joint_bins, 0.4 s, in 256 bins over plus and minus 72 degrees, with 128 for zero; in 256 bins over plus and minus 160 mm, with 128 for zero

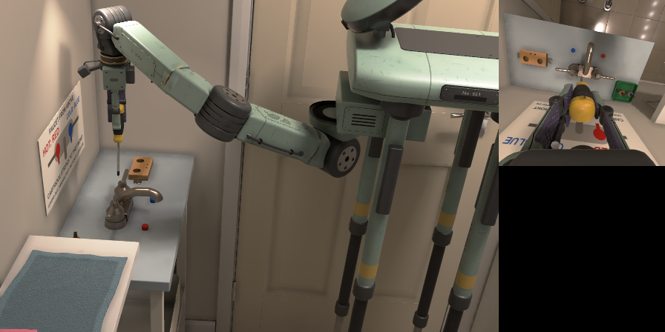R joints -45 116 78 77 66 106 -53, 764 19 273, 0 0 -100, -25 97 0, 31. Torso joints 621. Camera 331 1394 954, 6 -87 -49, -99 -10 6

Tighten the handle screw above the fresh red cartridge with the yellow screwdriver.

122 132 133 128 124 125 48 45 128
